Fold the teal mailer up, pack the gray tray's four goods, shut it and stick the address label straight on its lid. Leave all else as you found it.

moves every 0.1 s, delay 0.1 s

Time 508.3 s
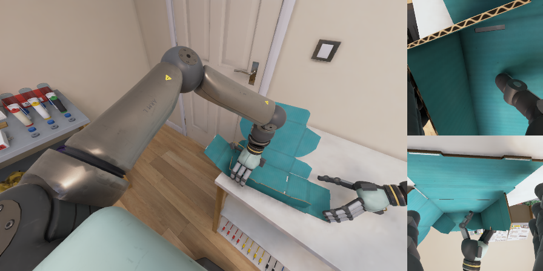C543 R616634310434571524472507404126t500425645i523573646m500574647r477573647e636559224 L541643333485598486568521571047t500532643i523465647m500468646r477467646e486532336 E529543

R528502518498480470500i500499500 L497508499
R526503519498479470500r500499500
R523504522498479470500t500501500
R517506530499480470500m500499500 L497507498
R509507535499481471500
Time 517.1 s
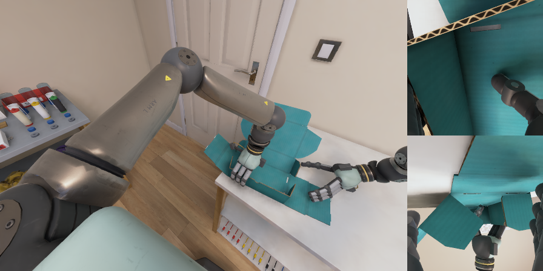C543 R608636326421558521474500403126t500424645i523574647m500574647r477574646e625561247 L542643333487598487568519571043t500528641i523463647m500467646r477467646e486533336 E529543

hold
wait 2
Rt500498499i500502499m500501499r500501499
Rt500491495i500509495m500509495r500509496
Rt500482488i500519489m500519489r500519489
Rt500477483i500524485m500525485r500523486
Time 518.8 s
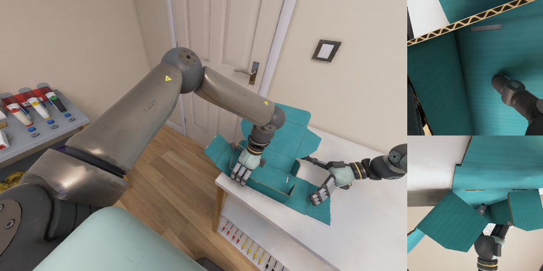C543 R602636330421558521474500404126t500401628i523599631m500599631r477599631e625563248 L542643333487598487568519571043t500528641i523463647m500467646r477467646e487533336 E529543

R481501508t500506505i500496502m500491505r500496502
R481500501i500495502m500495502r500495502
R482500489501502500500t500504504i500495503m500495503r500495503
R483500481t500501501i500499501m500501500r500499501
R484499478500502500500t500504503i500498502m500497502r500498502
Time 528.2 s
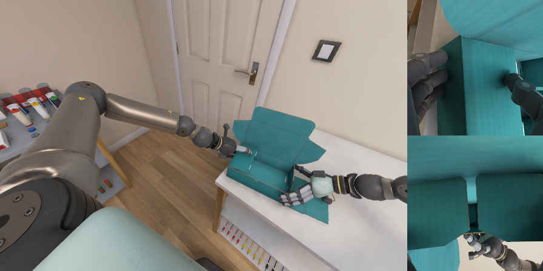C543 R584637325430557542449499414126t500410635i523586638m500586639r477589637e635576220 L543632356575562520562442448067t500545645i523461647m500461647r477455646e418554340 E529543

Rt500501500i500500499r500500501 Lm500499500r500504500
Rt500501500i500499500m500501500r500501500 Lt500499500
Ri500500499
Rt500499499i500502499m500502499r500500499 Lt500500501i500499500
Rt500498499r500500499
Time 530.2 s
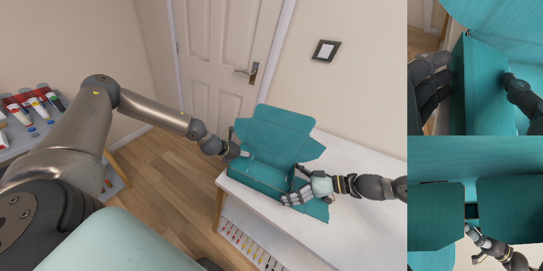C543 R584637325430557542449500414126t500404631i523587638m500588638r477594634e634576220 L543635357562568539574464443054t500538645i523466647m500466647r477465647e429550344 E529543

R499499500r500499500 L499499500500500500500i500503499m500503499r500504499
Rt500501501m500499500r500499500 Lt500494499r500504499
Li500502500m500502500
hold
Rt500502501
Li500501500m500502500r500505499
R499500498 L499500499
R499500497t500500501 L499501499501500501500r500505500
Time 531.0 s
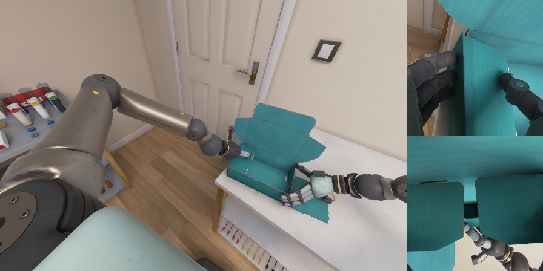C543 R584636325430557542449500414126t500405631i523587638m500587637r477592634e634576219 L543635357562568539574464443050t500537644i523470646m500469646r477466646e429550343 E529543

R499500497m500501500 L499502500503499503500t500494500
R499500498t500500501 L500503500505498505500i500501500r500504500
Rt500501500 L500503501506498506500m500502500
Rr500499501 L500502502506498506500t500494499i500502500r500503499
R499500500500501500500 L499502502506497506500m500502500r500504499
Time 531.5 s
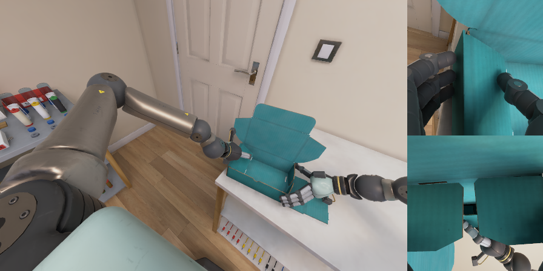C543 R583637324430557542449500414126t500404631i523587638m500588637r477592634e635576219 L542636357557569545578474443046t500534645i523471646m500471646r477469646e435549345 E529543

L499502502506497506500i500502500m500502500
L499502502506497506500t500496500i500502500m500502500r500503500
Ri500506496m500505496r500501499 L499501503506497506500t500496500m500502500
R499499499r500502499 L499500503505497505500t500496500r500502500
Rt500501501m500505497 L498500503504498505500t500496500i500502500m500502500r500502500
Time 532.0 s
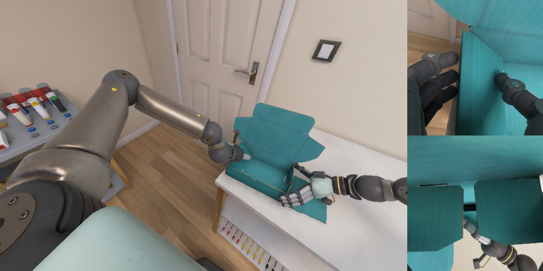C543 R583637324430557543448500415126t500404631i523590636m500590636r477592635e635576219 L542637359547569555582488444040t500531644i523473646m500473646r477472646e445548346 E529543

L498500503504498504500t500496500r500503500
L498500503504498503500t500495500i500502500m500503500
L498500502503499502500t500495499i500503500m500503500r500503500
L498499501502499501500t500494499m500504500r500504500
L498499501502498501500t500493498i500504499m500505499r500505499
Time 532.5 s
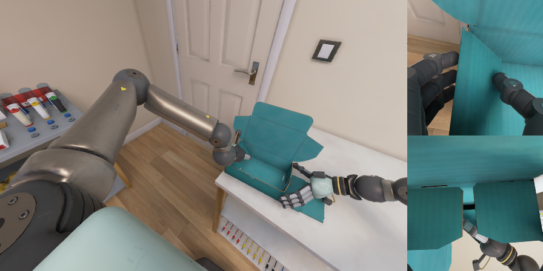C543 R583637324430557543448500415126t500405631i523593634m500594634r477594634e634576219 L541637360542568560584496446036t500529644i523475646m500475646r477474646e450548346 E529543

L498499500t500492498i500505499m500505499r500505499
L498499500501499501500t500491498i500505499m500506499r500505499
L498499500501499501500t500491498i500505499r500505499
Lt500491498i500506499m500506499r500506499
Lt500490498i500506499m500507499r500507499
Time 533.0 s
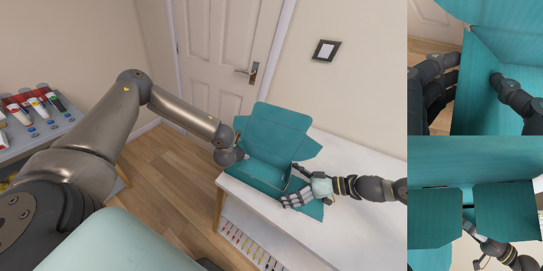C543 R583637324430557543448500415126t500405631i523593634m500594634r477594634e635576218 L540637361540567563585499448029t500524644i523478646m500478646r477477646e452548346 E529543

Lt500490498i500507499m500507498
Lt500489497i500507498m500508498r500507498
Lt500489497i500507498m500508498r500508498
Lt500489496i500507498m500508498r500508498
Lt500490497i500506499
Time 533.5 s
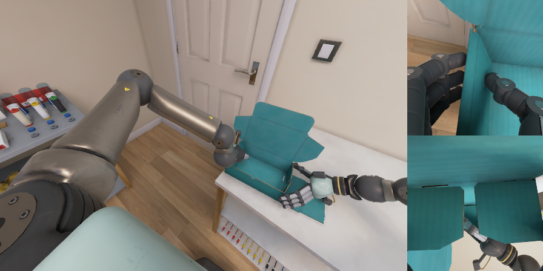C543 R583637324430557543448500415126t500405631i523593634m500594634r477594634e635576218 L540637361540567563585499448017t500518643i523484645m500484645r477483645e452548346 E529543

Lm500507498r500506499
Lt500490497r500506499
Li500505499r500507499
Lt500489496i500506499r500507498
Lm500507498
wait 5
R499499499 L498499499
R499498498
hold
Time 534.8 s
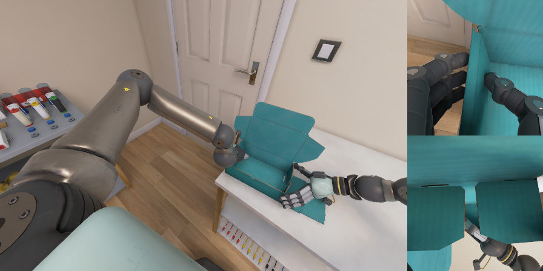C543 R583637324430557543448500415126t500405631i523593634m500594634r477594634e635576218 L540637361540567563585499448015t500518643i523486646m500485646r477484646e452548346 E529543

R499499499
hold
L499499500
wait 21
L499504499
L499509499
L499512499
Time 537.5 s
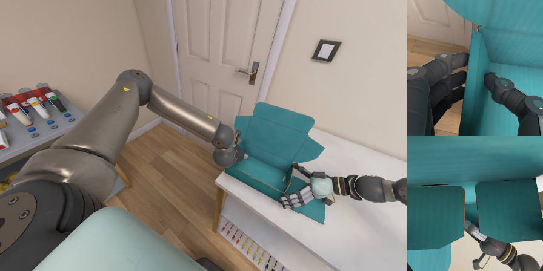C543 R583637324430557543448500415126t500405631i523593634m500594634r477594634e635576218 L540638361540567563585499448015t500518643i523486646m500485646r477484646e451549346 E529543

L499517499t500487495i500508497m500508498r500509497
L499521499499500501500t500484494m500509497
L498524499t500483493i500510497m500511497r500511497
L497522499
hold
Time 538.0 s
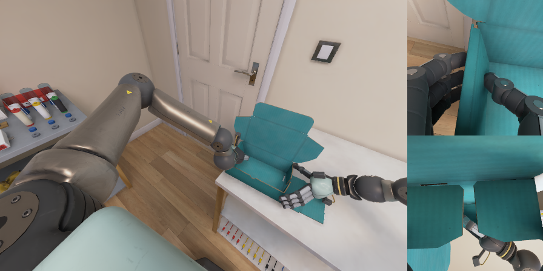C543 R584637325430557543448500415126t500405631i523593634m500594634r477594634e635576220 L541640362541565565586498448016t500517642i523484646m500483646r477482646e452551347 E529543

hold
L497523500
L497525500
hold
Rt500501501
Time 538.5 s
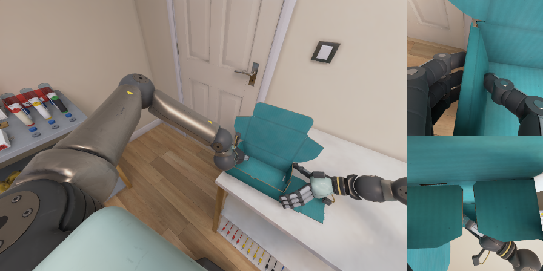C543 R584637325430557543448500415126t500404631i523593634m500594634r477594634e635576221 L542640363541565565586498448016t500517642i523484646m500483646r477482646e453551348 E529543

L496524499
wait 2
L496510499
Rt500501501 L496498499
L497496499
hold
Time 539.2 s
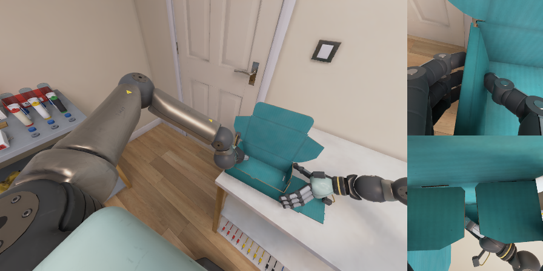C543 R583637324430557543448500415126t500405632i523593634m500594634r477594634e634576219 L540639361540567563585498448017t500517642i523484646m500483647r477482647e451550346 E529543

L498497498
hold
Rt500500499
L499499499t500485494i500509496m500510496r500511496
Lt500489497i500507498m500508497r500509497
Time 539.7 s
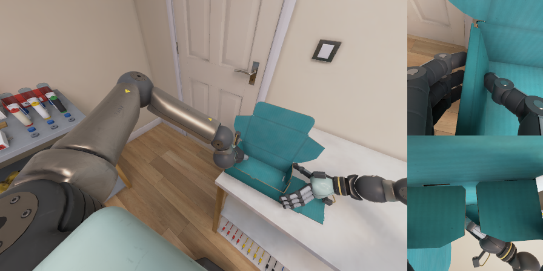C543 R583636324430557543448500415126t500406632i523593634m500594634r477594634e635576218 L540639361540567563585498448017t500517643i523484647m500483647r477482647e451550346 E529543

L500498499t500492498i500505498m500507498r500507498
Rt500499500 L500496499t500494499i500504499m500505498r500506498
L499494499t500495499i500503499m500504498r500505498
L499495500t500498500i500502500m500503499r500504499
Lt500499500i500501500m500502499r500503499
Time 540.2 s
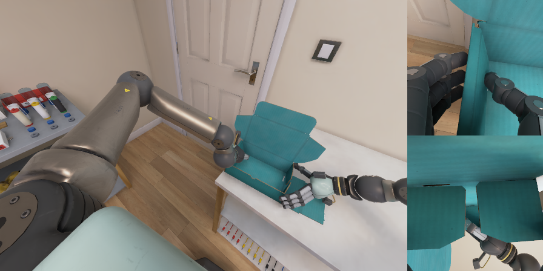C543 R583637324430557543448500415126t500404631i523593634m500594634r477594634e635576218 L540637361540567563585499448018t500519644i523484647m500483647r477482647e451549346 E529543

hold
Lt500497499i500501499
Lt500493498i500503499m500504499r500505498
Lt500488496i500505498m500506498r500507497
Lt500486495i500506498m500508498r500509497
Lt500486494i500507497m500508497
Lt500486494m500509497r500510497
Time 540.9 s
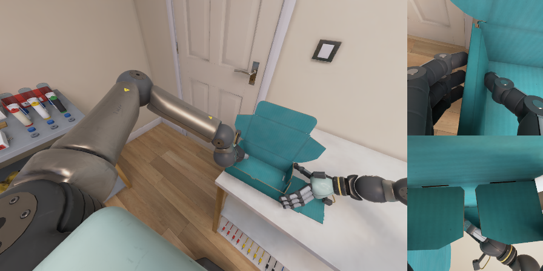C543 R583637324430557543448500415126t500405631i523593634m500594634r477594634e635576218 L540637361540567563585499448017t500518644i523484646m500483647r477482647e451549346 E529543

hold
Li500507498
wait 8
L499504499e503500500
L499509499
L499511500
L499512499t500484493i500509497
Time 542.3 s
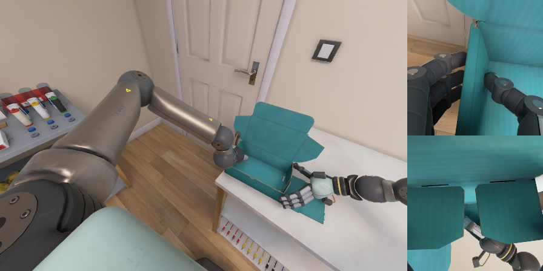C543 R583637324430557543448500415126t500405631i523593634m500594634r477594634e635576218 L540640361540566563585498448017t500517643i523484647m500483647r477482647e452549346 E529543

L498515499t500482492i500510497m500511497r500511496
L498519499t500481492i500512495m500513495r500513495
L498519499
hold
Lt500482493i500512496m500513496
hold
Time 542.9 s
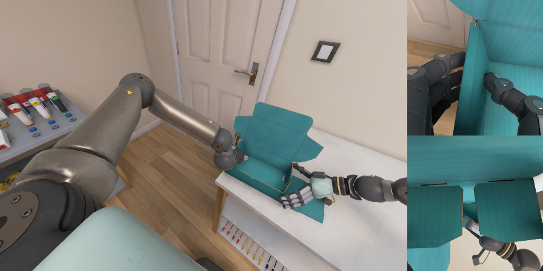C543 R584637325430557543448500415126t500404631i523593634m500594634r477594634e635576220 L541640363540565564586498448016t500517643i523484646m500483646r477482646e453551347 E529543

Rt500501501
hold
L497519499
L497522499
L498524499
L497525499
Rt500502500
hold
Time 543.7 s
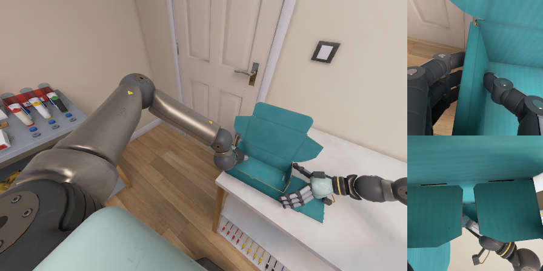C543 R584637325430557543448500415126t500405632i523593634m500594634r477594634e635576221 L542641363540565565586498449016t500516643i523484646m500483646r477482646e453551348 E529543

hold
L497524499
Rt500501501
L497521499
L497510499
L497499499
L497497499
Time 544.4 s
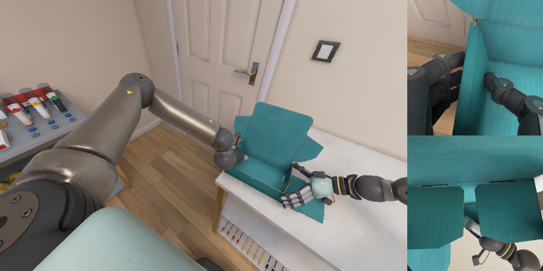C543 R583637324430557543448500415126t500406632i523593634m500594634r477594634e635576219 L541640362540567563586498448017t500517643i523484646m500483647r477482647e452550346 E529543

Rt500499500 L498497499
Rt500499500
hold
L499499499
L500499499t500487495i500508497m500509497r500509497
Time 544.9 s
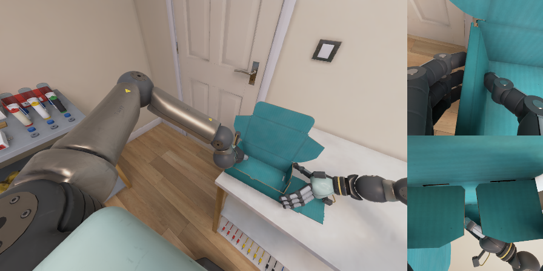C543 R583636324430557543448500415126t500405632i523593634m500594634r477594634e635576218 L540639361540567563585498448017t500517643i523484646m500483647r477482647e452549346 E529543

Lt500496498i500503499m500503499r500503499
L499498499t500499500i500501500m500501500r500501500
L499492499t500499500i500501500m500501500r500501500
L499486499t500499500i500501500m500501500
L499484499
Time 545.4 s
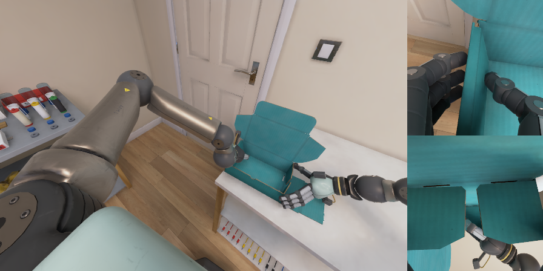C543 R583636324430557543448500415126t500405632i523593634m500594634r477594634e635576218 L540636361540567563585499448020t500519644i523483647m500482647r477481648e451548346 E529543

L499485499t500498499r500502499
L499491499t500497499m500502499
Lr500503499
Lt500496499
Lt500500501m500503499
Lt500494498i500505498m500506498r500506498
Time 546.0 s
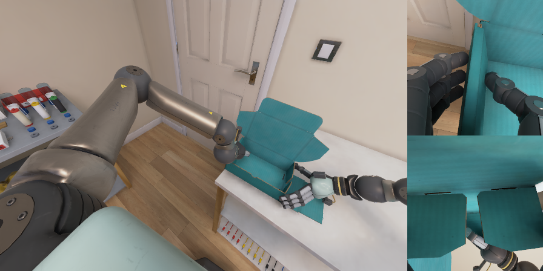C543 R583637324430557543448500415126t500405632i523593634m500594634r477594634e635576218 L540632361539567563585499448020t500520644i523484647m500482647r477480647e451546346 E529543

Lt500487495i500508497m500510497r500510497
Lt500482492i500510496m500511496r500512496
Lt500482492m500511496r500512496
Lt500481492i500509497
Lt500480492m500511496r500512496
hold
Li500510497
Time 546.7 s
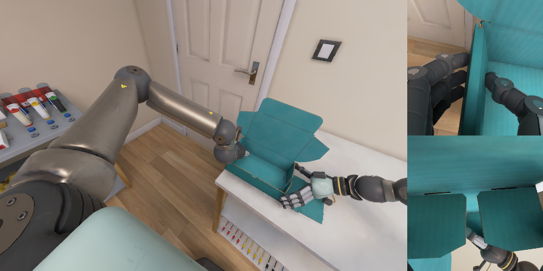C543 R583637324430557543448500415126t500405632i523593634m500594634r477594634e635576218 L540632361539567563585499448016t500518644i523486646m500484647r477482647e451546346 E529543

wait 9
L499503500
L499507500
L499509499
L499509499
L499509499
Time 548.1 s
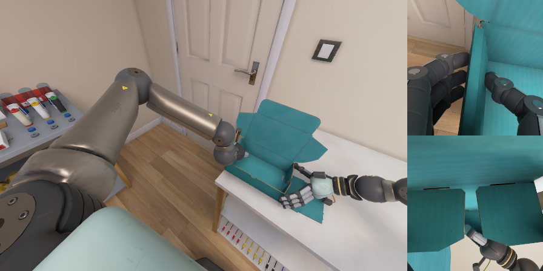C543 R583637324430557543448500415126t500405632i523593634m500594634r477594634e635576218 L540636361539567563585499448016t500518644i523486646m500484647r477482647e451548346 E529543

L499509499
hold
hold
Lt500481491i500512495
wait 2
L500504499
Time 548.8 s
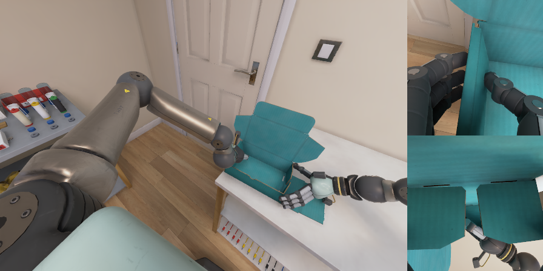C543 R583637324430557543448500415126t500405632i523593634m500594634r477594634e635576218 L540639361540567563585498448016t500517644i523485647m500484647r477482647e451550346 E529543

L500507499
L499505499
hold
hold
L499507500
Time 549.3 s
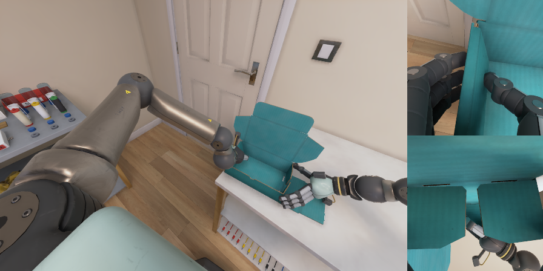C543 R583637324430557543448500415126t500405632i523593634m500594634r477594634e635576219 L541640361540566563585498448016t500517643i523484647m500483647r477482647e451550346 E529543

L499511500
hold
hold
hold
L498505499500500501500
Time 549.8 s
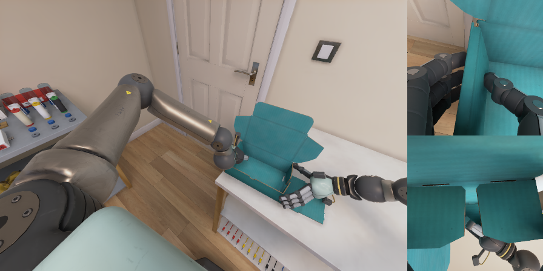C543 R584637324430557543448500415126t500405632i523593634m500594634r477594634e635576219 L541640362540566564586498448016t500517643i523484647m500483647r477482647e452551347 E529543

L499500499500500500500t500487495i500509497m500510497r500509497
L499499500t500495498i500503499m500503499r500503499
Lt500501500i500499500m500499500r500499500
hold
Li500499500m500499500r500499500
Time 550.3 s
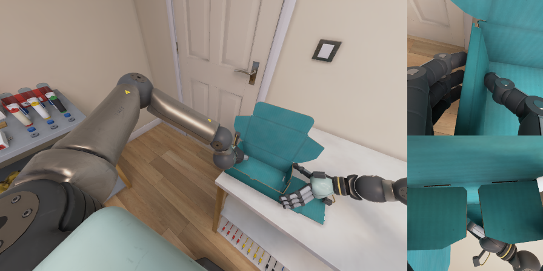C543 R583637324430557543448500415126t500405632i523593634m500594634r477594634e635576218 L540640361540566564586498448020t500519643i523483647m500482647r477481647e451551346 E529543

Lt500501500i500499500m500499500r500499500
Lt500503500i500497500m500497500r500497500
Lt500504500i500497500m500497500r500497500
hold
hold
hold
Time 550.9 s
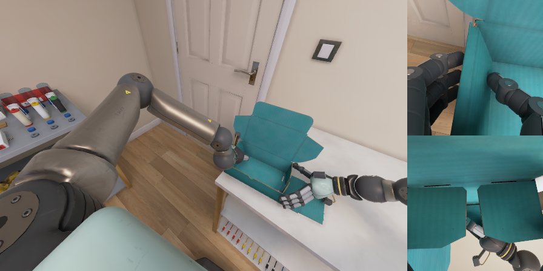C543 R583637324430557543448500415126t500405632i523593634m500594634r477594634e635576218 L540640361540566564586498448027t500523643i523480647m500479647r477478647e451551346 E529543

L502499501500498505500
L504499502500495511500
L505498502499493514500t500499500
L504498503499493513500e546491493
L502498502500495508500t500498500
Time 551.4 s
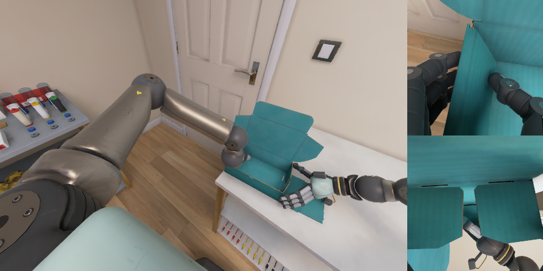C543 R583637324430557543448500415126t500405631i523593634m500594634r477594634e635576218 L542640362526572565588511454028t500524643i523479647m500478647r477477647e467549344 E529543

Lt500498499
L499499499500499501500t500497499r500501499
Lt500502501i500503499m500503499r500502499
Lt500503502i500506500m500507500
Lr500501500
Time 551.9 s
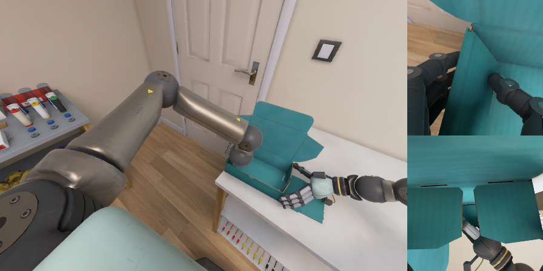C543 R583637324430557543448500415126t500404631i523593634m500594634r477594634e635576218 L542639363520573566589515456027t500524644i523480647m500479647r477478646e470548343 E529543

Rt500501501 Lt500501501i500501500m500501500
Lt500491498i500502498m500502498r500504499
Lt500482494i500506497m500506497r500508498
L499500500t500477491i500510496m500511496r500510497
Rt500501500 L498499500500501499500t500482492i500511496m500511496
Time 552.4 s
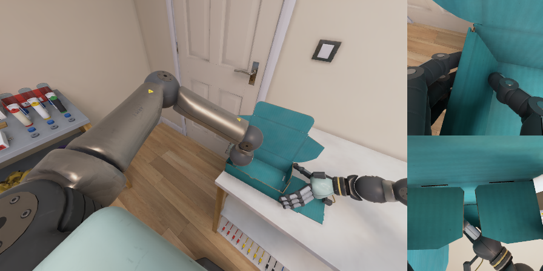C543 R583637324430557543448500415126t500405632i523593634m500594634r477594634e634576218 L542639363520573566589515456019t500520643i523483646m500483646r477482646e470548343 E529543

L496499500t500483494i500513496m500513496r500509498
Rt500501500 L496499500499502498500t500484494r500509498
L498499500499502498500
Rt500499500 L498498500499502498500t500483493
L498499499499502498500t500482493i500510497m500510497r500507498
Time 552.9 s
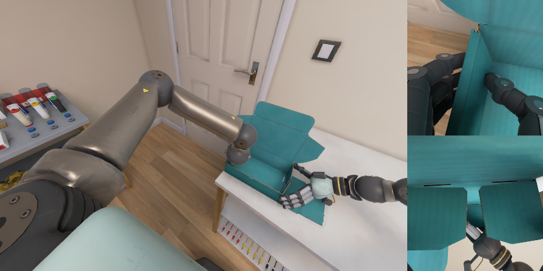C543 R583637324430557543448500415126t500406632i523593634m500594634r477594634e635576218 L541639363524573564588512454014t500518643i523487645m500487646r477486645e465548344 E529543

L497499500499502498500
L497499500499502498500t500488495i500507498m500507498r500504499
L498498500499502499500t500489496i500505499r500503500
L498498499499502499500
Lt500488495i500506498m500507498r500504499
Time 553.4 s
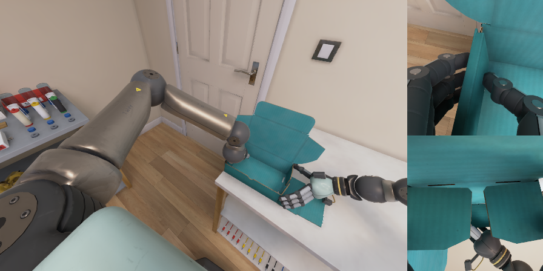C543 R583637324430557543448500415126t500405632i523593634m500594634r477594634e635576218 L541639363528574562586509451011t500517643i523488646m500488646r477486645e460548345 E529543

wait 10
Rr500499500
hold
hold
Lt500493497i500503499m500504499r500502499
Rr500501500 Lt500501500i500501500m500501500r500501500
Li500499500m500499500r500499500
Lr500499500
Lt500500499i500499500m500499500r500498500
